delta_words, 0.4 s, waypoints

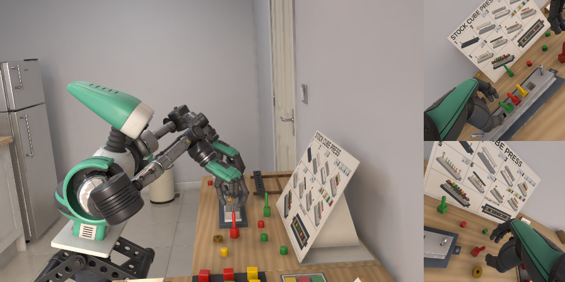R 29 428 1138, 1 100 0, 94 0 -33, 32, tips 15 23 124, 24 70 125, 6 71 126, -10 40 66, -22 39 60. L 34 432 1398, 1 100 -2, -97 1 23, 36, tips 15 -21 124, 24 -72 126, 6 -71 125, -10 -40 64, -21 -40 57. Base. Camera 544, -1 21 98, 100 7 0

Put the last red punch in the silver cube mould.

R right 4 down 13 away 5 cw 5 open 1t500500500i500500500m500500500r500500500l500500500 L left 20 up 27 away 158 tipaway 1 cw 2 open 1t500500500i500499500m500499500r500500502l501502503
